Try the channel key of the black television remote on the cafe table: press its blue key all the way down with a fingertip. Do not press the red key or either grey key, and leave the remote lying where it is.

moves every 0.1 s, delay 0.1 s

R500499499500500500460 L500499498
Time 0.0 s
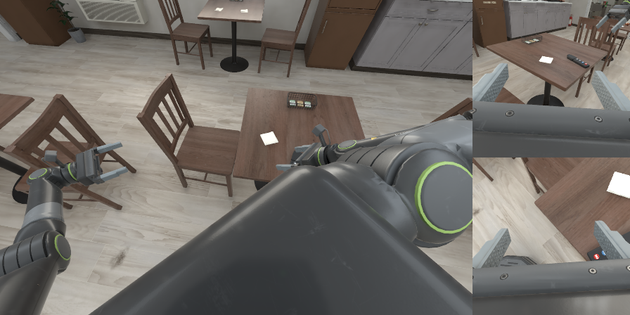C557 R548637336447573543570509571110e627546298 L402628332587507548548499412110e398603251

R502500499500501500460
R504503499500503499460
R508511501499506498500
R513518502497509497500
R517525502496512497460
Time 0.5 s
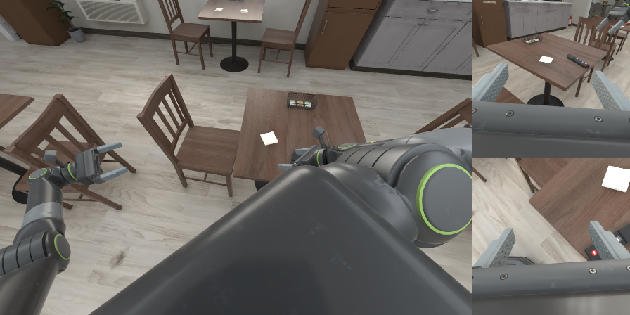C557 R551642337453576546577509564083e630556288 L401628332587507548548499412110e398603251

R520531503496514496460
R520534504495515496460
R520535505495515496460
R521537506495515495460
R521538506495515495500
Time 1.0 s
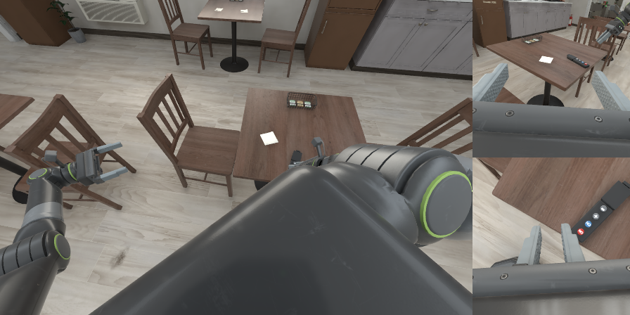C557 R562662341473583549592507539011e626582271 L401628332587507548548499412110e398603252

R521540508495516495500
R520541510495516495500
R517538511496514496500
R514533511497511497500
R510526510498508497500
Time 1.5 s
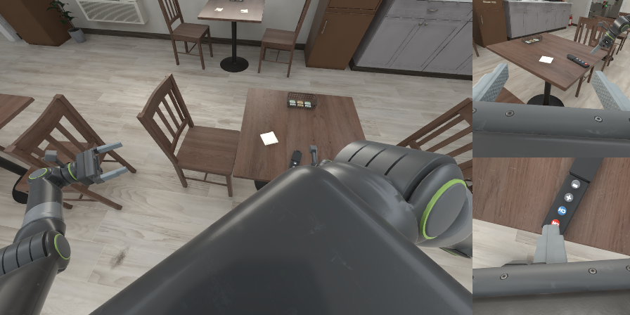C557 R572684347493588547599502512000e614603267 L401628332587507548548499412110e398603251

R506518508499506498500
R503510504499503499500
R501503500
hold
hold
hold
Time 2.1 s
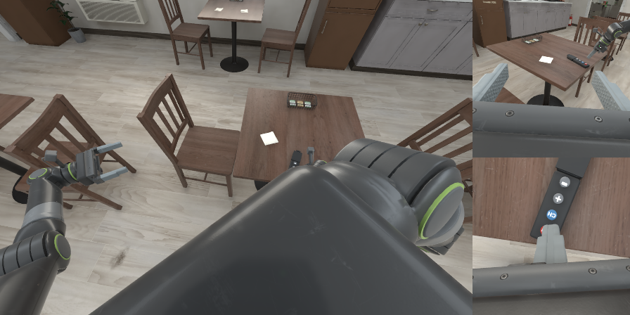C557 R574690349497589545600500507000e610607269 L402628332587507548548499412110e398603251

hold
R500498499
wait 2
R500499499
R500501505
R499504511
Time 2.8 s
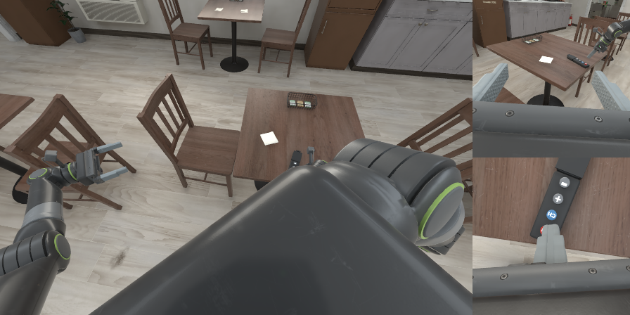C557 R574690350497589545600500507000e610607270 L402628332587507548548499412110e398603252

R499508516
R499511517
R499512512
R500511506
R500509501
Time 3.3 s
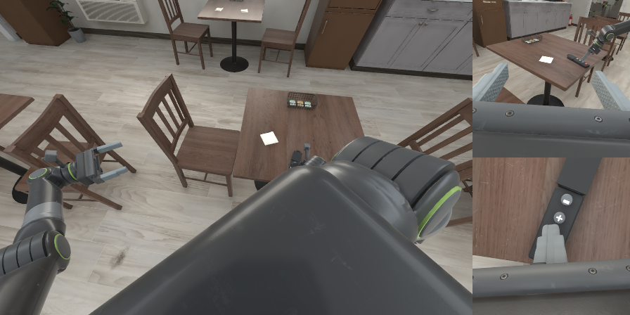C557 R574696358497589545600500507000e605612275 L402628332587507548548499412110e398603251

R500507499
R500506499
R500505499
R500504499
R500504499
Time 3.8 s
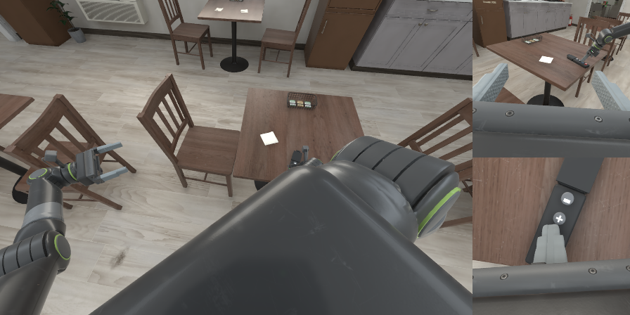C557 R574700358497589546600500507000e603614275 L402628332587507548548499412110e398603251

R500503499500501500500
L501499499
hold
hold
R500496499
R500486498
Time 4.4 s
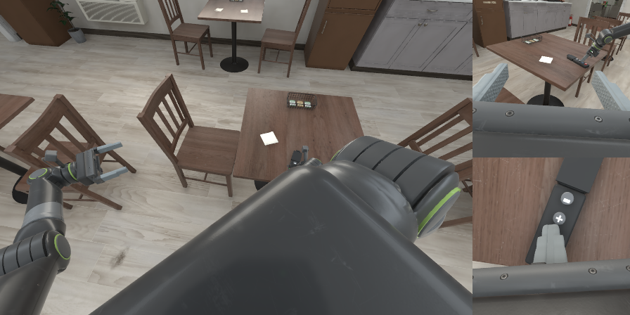C557 R574699358497589546600500506000e603614276 L402628332587507548548499412110e398603252

R500473496
R501464492500500500540
R501461486500500500540
R501461481500500500540
R501465479500500500540
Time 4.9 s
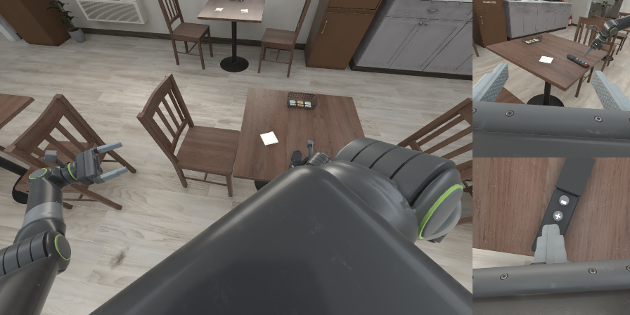C557 R574683354497589545600500506002e615601274 L402628332588507548548499412110e398603251

R501471480500500500540
R501480484500500500540
R500488488500500500540
R500494493500500500540
R500498497500499500540
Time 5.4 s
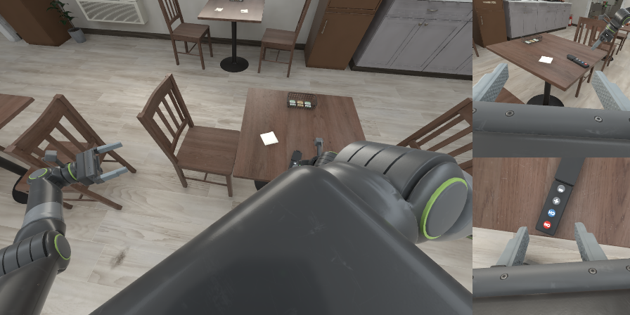C557 R574671346497589545600500506074e622590273 L402628332588507548548499412110e398603251

R500499499500499500529
hold
hold
hold
hold
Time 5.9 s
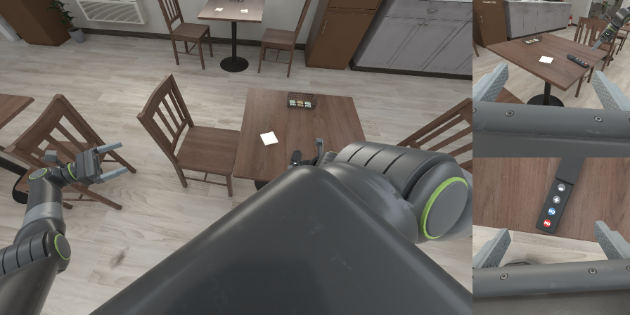C557 R575671345497589545600500507110e622590273 L402628332587507548548499412110e398603251

hold
hold
hold
hold
hold
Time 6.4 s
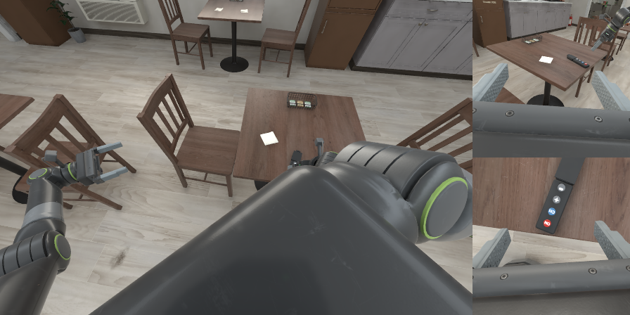C557 R575671345497589545600500507110e622590273 L402628332587507548548499412110e398603251

done
